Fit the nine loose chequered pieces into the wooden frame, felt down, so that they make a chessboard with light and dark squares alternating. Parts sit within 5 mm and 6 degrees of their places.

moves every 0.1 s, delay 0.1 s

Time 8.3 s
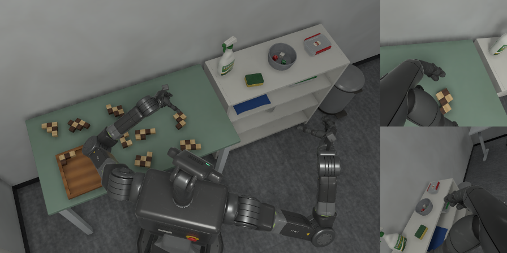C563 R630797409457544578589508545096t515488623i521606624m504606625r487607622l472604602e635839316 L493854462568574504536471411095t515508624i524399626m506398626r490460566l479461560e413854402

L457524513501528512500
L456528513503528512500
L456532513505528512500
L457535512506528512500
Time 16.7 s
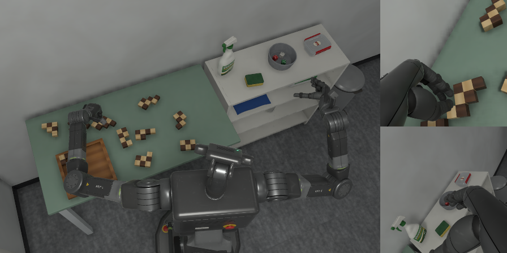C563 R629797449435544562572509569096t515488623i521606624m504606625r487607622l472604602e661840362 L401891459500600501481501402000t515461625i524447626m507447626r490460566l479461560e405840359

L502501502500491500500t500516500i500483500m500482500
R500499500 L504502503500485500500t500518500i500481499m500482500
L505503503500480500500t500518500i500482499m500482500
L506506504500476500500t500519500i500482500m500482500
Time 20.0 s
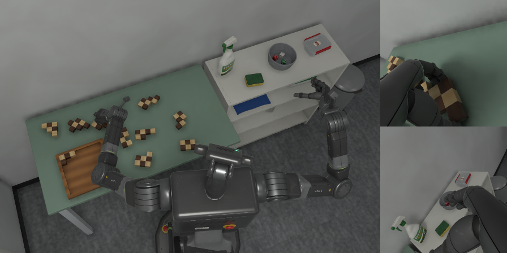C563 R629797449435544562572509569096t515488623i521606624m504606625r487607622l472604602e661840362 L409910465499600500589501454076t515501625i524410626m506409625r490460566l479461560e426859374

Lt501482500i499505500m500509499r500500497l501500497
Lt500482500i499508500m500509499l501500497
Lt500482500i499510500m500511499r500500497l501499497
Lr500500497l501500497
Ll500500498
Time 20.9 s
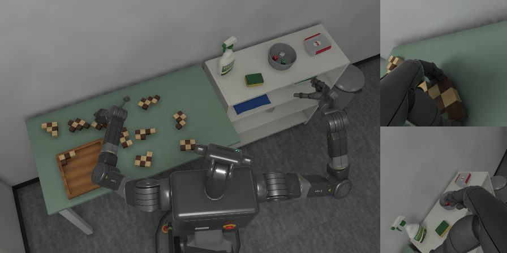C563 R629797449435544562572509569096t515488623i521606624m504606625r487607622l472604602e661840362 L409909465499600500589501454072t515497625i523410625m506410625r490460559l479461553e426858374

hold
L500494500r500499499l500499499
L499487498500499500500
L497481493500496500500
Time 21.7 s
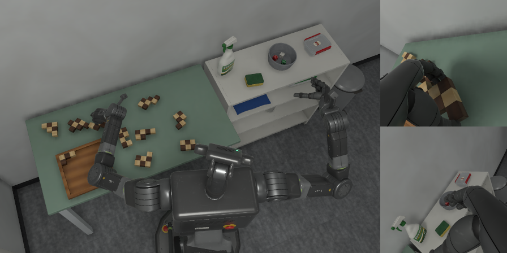C563 R629797449435544562572509569096t515488623i521606624m504606625r487607622l472604602e661840362 L407900460499600501594501465072t515497625i523410625m506410625r490458556l478458551e422856372

L486494459499473500500
L485500457499471499500
L485500458500471499500
L487501461499474500500
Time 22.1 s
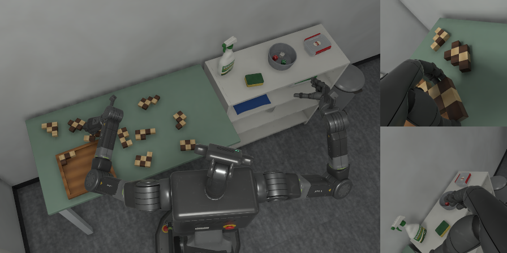C563 R629797449435544562572509569096t515488623i521606624m504606625r487607622l472604602e661840362 L401896444499600500600501502072t515497625i523410625m506410625r490458556l478458551e420858366

L489504466499477500500
L491508474499482500500e499503491
L494511482499487500500
L496510491
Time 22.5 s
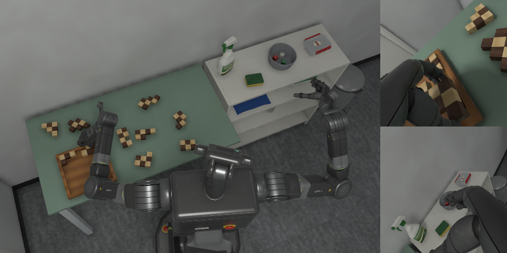C563 R629797449435544562572509569096t515488623i521606624m504606625r487607622l472604602e661840362 L396898430500600500594500534072t515497625i523410625m506410625r490458556l478458551e419860361

L499507497
L500503500
hold
hold
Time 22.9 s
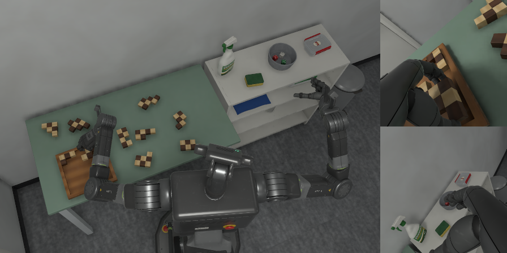C563 R629797449435544562572509569096t515488623i521606624m504606625r487607622l472604602e661840362 L395901428499600499592501539072t515497625i523410625m506410625r490458556l478458551e420860360

hold
L499500500
L499502500499499499500
L499503499498499499500
L500504500
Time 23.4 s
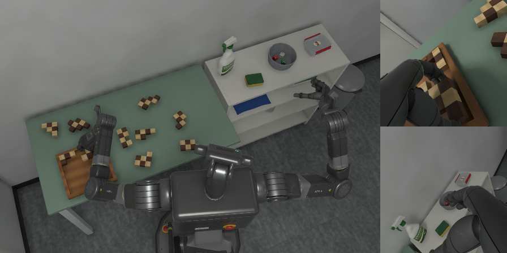C563 R629797449435544562572509569096t515488623i521606624m504606625r487607622l472604602e661840362 L395902428500600498592500540072t515497625i523410625m506410625r490458556l478458551e420861360

L500504500
L500505500
L499505500
L499505500
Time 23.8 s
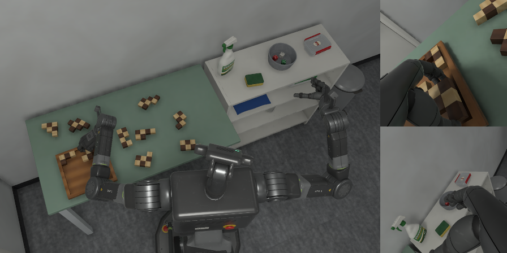C563 R629797449435544562572509569096t515488623i521606624m504606625r487607622l472604602e661840362 L395904428500600497592501540072t515497625i523410625m506410625r490458556l478458551e421861360

L500504500
L500505500
L500504501
L500503501
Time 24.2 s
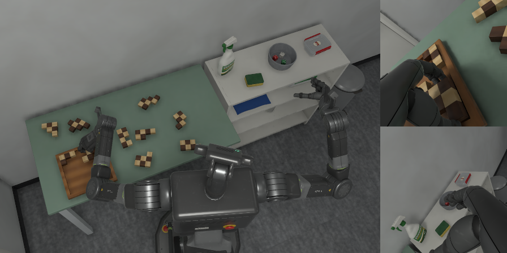C563 R629797449435544562572509569096t515488623i521606624m504606625r487607622l472604602e661840362 L395906428500600497592501540072t515497625i523410625m506410625r490458556l478458551e421862360

L500502501
L500503501
hold
L500499500
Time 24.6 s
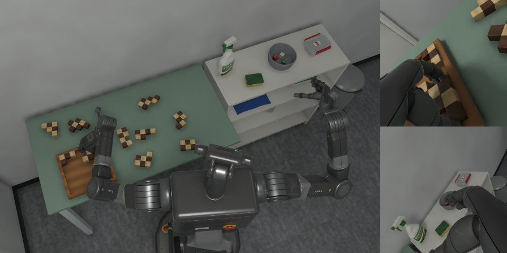C563 R629797449435544562572509569096t515488623i521606624m504606625r487607622l472604602e661840362 L395907428500600498592501540072t514497624i523410625m506410625r490458556l478458551e422862360

hold
hold
hold
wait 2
L500499501t500486500i500506500m500508499
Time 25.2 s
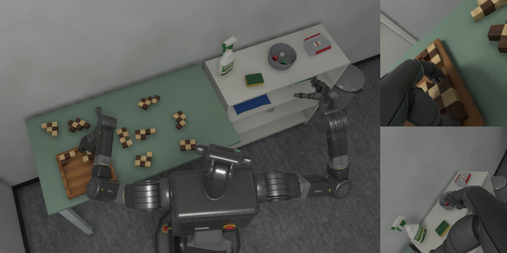C563 R629797449435544562572509569096t515488623i521606624m504606625r487607622l472604602e661840362 L395907428500600497592501540072t515497625i523410625m506410625r490458556l478458551e422862360

Lt500495500i500502500m500503500
L500498501t500501500i500499500m500499500
Lt500501500i500499500
Lt500501500i500498500m500498500
Lt500502500i500497500m500497500
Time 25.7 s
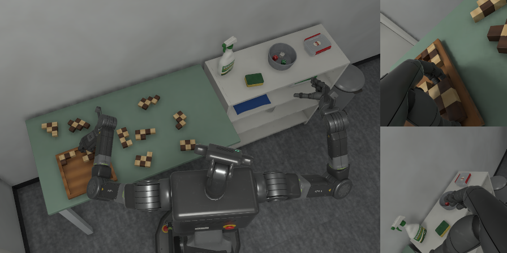C563 R629797449435544562572509569096t515488623i521606624m504606625r487607622l472604602e661840362 L395906428500600497592501540076t514500624i524409625m506409625r490458556l478458551e422862361

Lt500504500i500496500m500496500
Lt500503500i500496500m500496500
L500498500t500501500r500502503l500501501
L500494499t501505500i500493500m500493500r500502506l501502505
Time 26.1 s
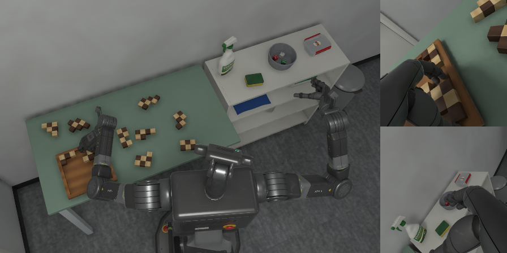C563 R629797449435544562572509569096t515488623i521606624m504606625r487607622l472604602e661840362 L395906428500600497592501540083t514503624i524405625m506405625r490458556l478458551e422862361

L499488500500501500500i500494500r500501505l500502504
L496482501500504500500r500500503l501501506
L493478502501508500500t500501500r500500502
L489475502501514500500r500500502l501501504
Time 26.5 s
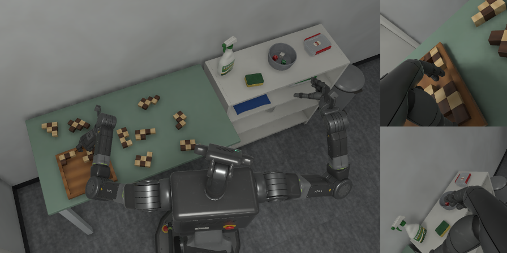C563 R629797449435544562572509569096t515488623i521606624m504606625r487607622l472604602e661840362 L395902428500600498593501538095t515508624i524398625m507399625r490459562l478460556e420860361

L485475503500519499500r500500502l500500502
L481483504500523499500r500500502l500500501
L480494505501525500500r500500502
L479499505501527500500
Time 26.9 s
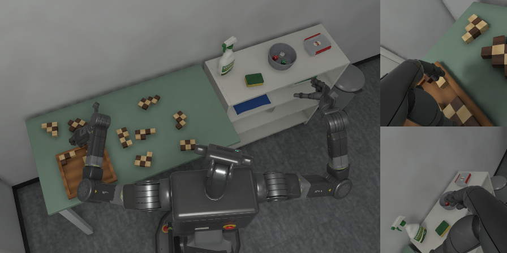C563 R629797449435544562572509569096t515488623i521606624m504606625r487607622l472604602e661840362 L389892430500600498599500513095t515508624i524398625m507398625r490460564l478461559e413855355

L479499505501527499500
L481499505501525499500e485481480
L484500504501521500500
L488500503501516500500
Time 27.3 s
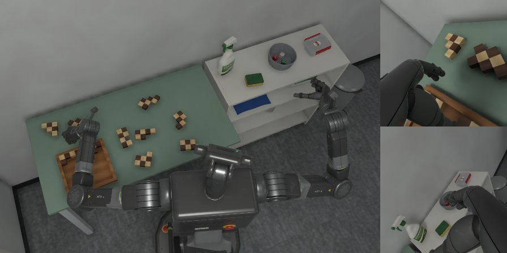C563 R629797449435544562572509569096t515488623i521606624m504606625r487607622l472604602e661840362 L380892432500600499596499471095t515508624i524398625m506398625r490460566l478461559e406846345

L491499502501511500500
L495499502501506500500
hold
hold
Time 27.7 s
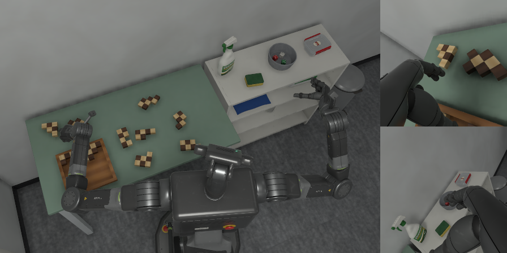C563 R629797449435544562572509569096t515488623i521606624m504606625r487607622l472604602e661840362 L376892433500600500591500458095t515508624i524398625m506398625r490460566l478461559e404844343

L500500500
hold
hold
hold
L501500500
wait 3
B499504498
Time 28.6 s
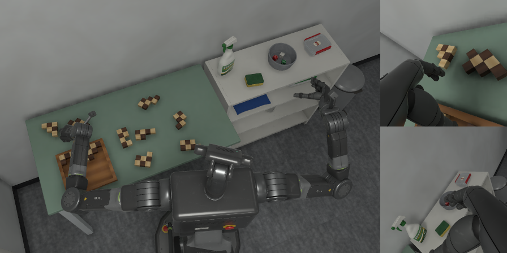C563 R629797449435544562572509569096t515488623i521606624m504606625r487607622l472604602e661840362 L376892433500600501591500458095t515508624i524398625m506398625r490460566l478461559e404844343

B498515491
B496529482
B495542474
B494549471
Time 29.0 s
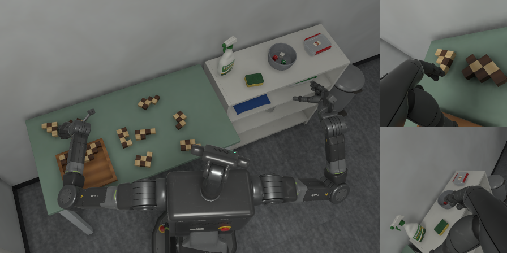C563 R626798444437544564574510567096t515488623i521606624m504606625r487607622l472604602e656839357 L373892437500600500589500455095t515508624i524398625m506398625r490460566l478461559e399844345

B494549471
B495541476
B497528482
B498513491
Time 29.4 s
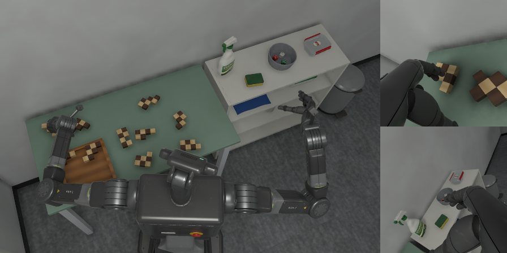C563 R611796432443544569579508561096t515488623i521606624m504606625r487607622l472604602e637840344 L359893445501600501585499448095t515508624i524398625m506398625r490460566l478461559e380844352

hold
hold
hold
hold
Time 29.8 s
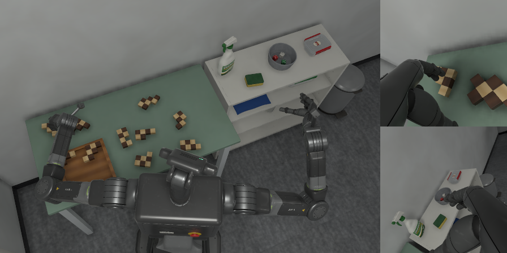C563 R614798431443544569580510560096t515488623i521606624m504606625r487607622l472604602e634840341 L362892447500600501585500447095t515508624i524398625m506398625r490460566l478461559e377844354

hold
hold
hold
hold
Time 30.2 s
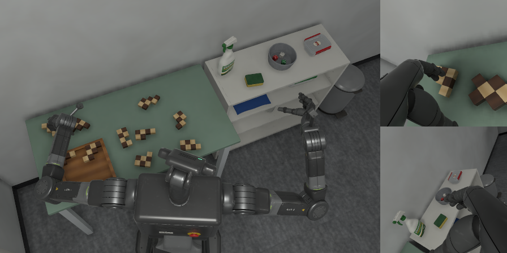C563 R612797431443544569580509560096t515488623i521606624m504606625r487607622l472604602e634840341 L360893446501600500585500447095t515508624i524398625m506398625r490460566l478461559e377844354

L498499502500504500500
L494500503500508500500
L489503504500514500500
L486507506500519500500
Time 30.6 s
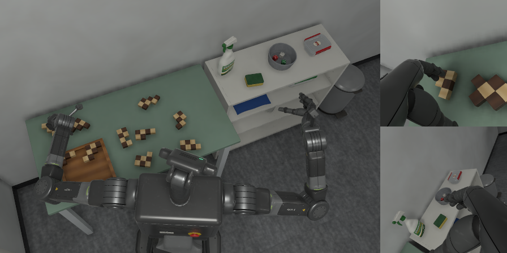C563 R613797431443544569580509560096t515488623i521606624m504606625r487607622l472604602e634840341 L359893447501600500580500440095t515508624i524398625m506398625r490460566l478461559e376843353

L483511507500523501500
L482513508500525501500
L480512508501527500500
L480509508501527500500
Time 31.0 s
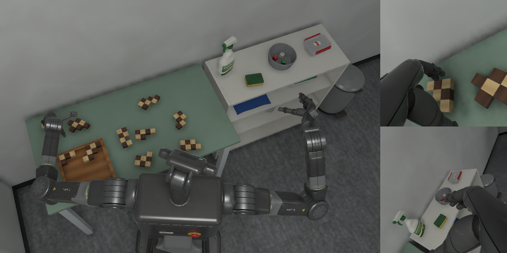C563 R612797431443544569580509560096t515488623i521606624m504606625r487607622l472604602e634840341 L351898451500600500551500414095t515508624i524398625m506398625r490460566l478461559e375840353

L481504508501524501500
L485502507501521501500
L489505505501517500500
L492510504501512500500
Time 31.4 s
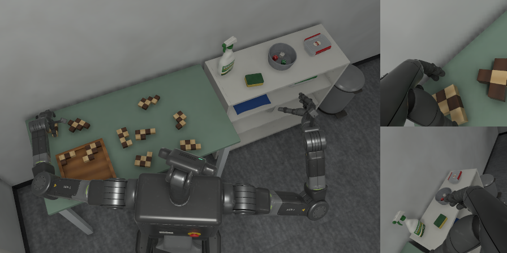C563 R612797431443544569580509560096t515488623i521606624m504606625r487607622l472604602e634840341 L344900454500600501525501403095t515508624i524398625m506398625r490460566l478461559e375839357

L496508502
L499503501500502501500
L500499500
hold
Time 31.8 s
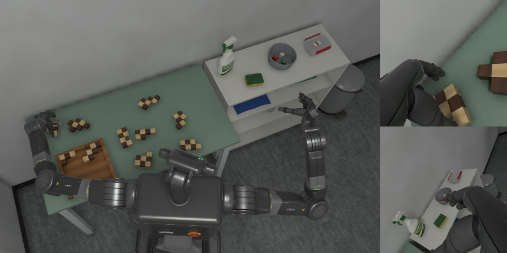C563 R612797432443544569580509560096t515488623i521606624m504606625r487607622l472604602e634840341 L343903454500600502517502401095t515508624i524398625m506398625r490460566l478461559e377842360

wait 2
L500504500t500495500i500506500m500505500
L500508499499499500500
L500511500t500496500i500505500m500505500
L500511500t500496500i500505500m500505500
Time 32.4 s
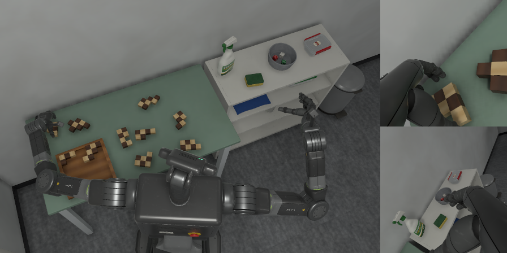C563 R612797431443544569580509560096t515488623i521606624m504606625r487607622l472604602e634840341 L343904454500600501517501402087t515504625i524403625m506402625r490460566l478461559e378842361

L500510500t500495500i500505500m500505500
L500507500i500505500m500505500
L500504500t500496500i500505500m500505500
L500502500t500501500i500505500m500505500
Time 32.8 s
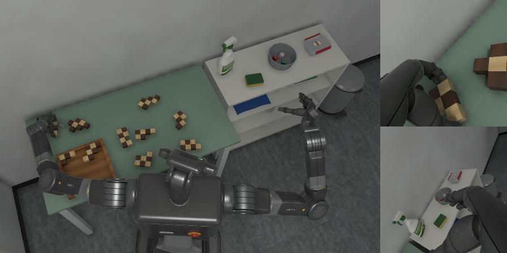C563 R612797431443544569580509560096t515488623i521606624m504606625r487607622l472604602e634840341 L342909454500600501518501402076t515499624i524409625m506408625r490460566l478461559e379844362

Lt500499500i500501500m500501500
Lt500492501i500502501m500502500
Lt500483501i500505501m500504500r500500497l501500497
Lt501479500i499508500m500507499
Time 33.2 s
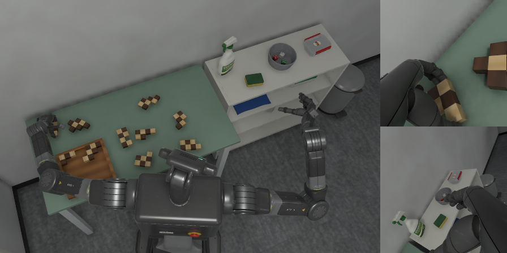C563 R612797431443544569580509560096t515488623i521606624m504606625r487607622l472604602e634840341 L342909454500600501518501402074t515499624i524410626m506410625r490460566l478461559e380844362

Lt501481500i499509500m500508499r500500497
Lr500500497l501500498
Lt501483500l501500498
Lr500500497l500500498
L501499501r500499497l500500498
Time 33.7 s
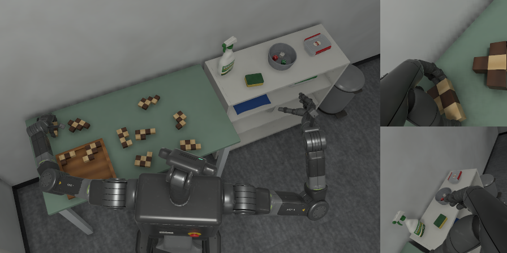C563 R612797431443544569580509560096t515488623i521606624m504606625r487607622l472604602e634840341 L342909454500600501518501402072t515497625i524410626m506410625r490460560l479461555e379844362

L501494501
L501488500500501500500r500499497l500499498
L506482496501504500500
L514478491501509500500
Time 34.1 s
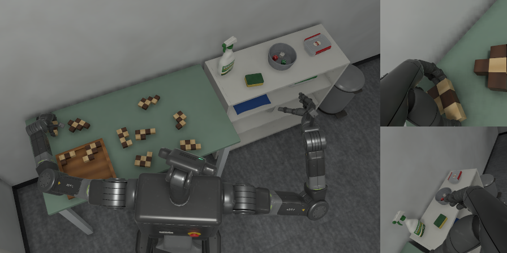C563 R612797432443544569580509560096t515488623i521606624m504606625r487607622l472604602e634840341 L343906454500600501517501401072t515497625i524410626m506410625r490459558l479460553e379844362

L524472484500515500500r500499499l500499499
L533469479500520500500
L542479474499524499500
L547492472499528499500r499499499l500499499
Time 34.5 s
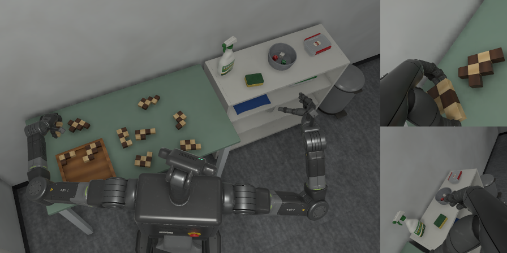C563 R612797431443544569580509560096t515488623i521606624m504606625r487607622l472604602e634840341 L353895446499600502494502400072t515497625i523410626m506410625r490458556l478459552e373836350

L549499470499530499500
L548500470500530499500
L547500470500530499500
L548500469499530499500
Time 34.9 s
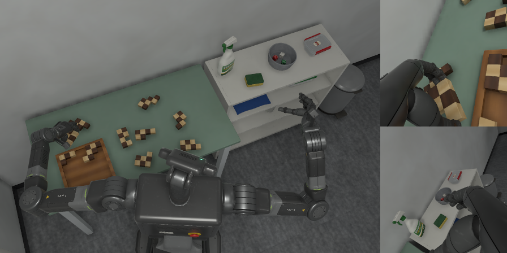C563 R612797431443544569580509560096t515488623i521606624m504606625r487607622l472604602e634840341 L373894433500600502453501412072t515497625i523410626m506410625r489457556l478458551e371832339

L548500470499529499500e502502486
L547501470500529499500
L542504473500527499500
L536507477499523499500
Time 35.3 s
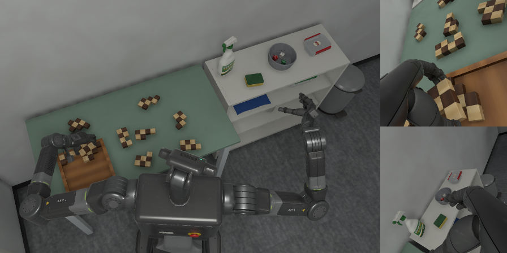C563 R613797431443544569580509560096t515488623i521606624m504606625r487607622l472604602e634840341 L392895420500600502421501439072t515497625i523410626m506410625r489457556l478458551e371833332

L528511482499518500500
L520512488500512500500
L510510494500506499500
L503506499
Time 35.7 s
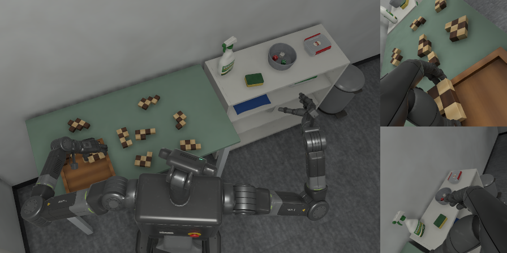C563 R613797431443544569580509560096t515488623i521606624m504606625r487607622l472604602e634840341 L403899412500600501409501459072t515497625i523410626m506410625r489457556l478458551e372835331

L500503501
hold
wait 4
L500499502
hold
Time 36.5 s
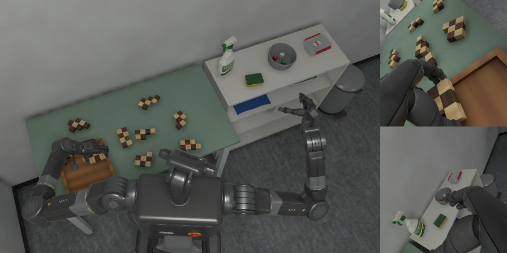C563 R613797431443544569580509560096t515488623i521606624m504606625r487607622l472604602e634840341 L403901412501600501409502459072t515497625i523410626m506410625r489457556l478458551e373836331

hold
hold
L499500501
L498501500501501501500
L498502500
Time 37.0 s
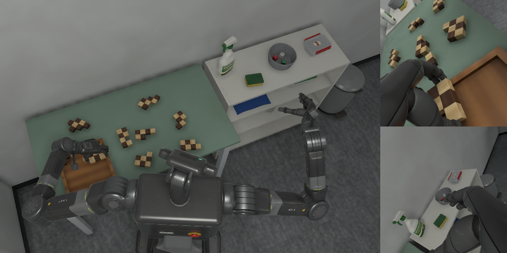C563 R613797431443544569580509560096t515488623i521606624m504606625r487607622l472604602e634840341 L403901412501600501409501459072t515497625i523410626m506410625r489457556l478458551e373836331

L499504501
L500505501
L500505501
L500504500
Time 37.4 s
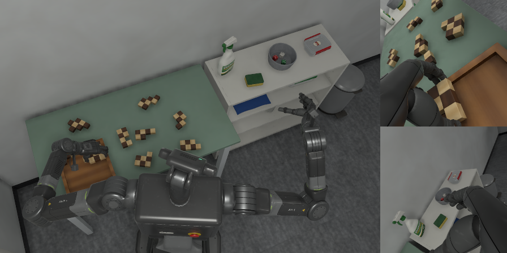C563 R613797431443544569580509560096t515488623i521606624m504606625r487607622l472604602e634840341 L402903412500600502408501460072t515497625i523410626m506410625r489457556l478458551e373837331

L500504500
L500505501e499498501
L500505501e500500502
L500504501e501502501
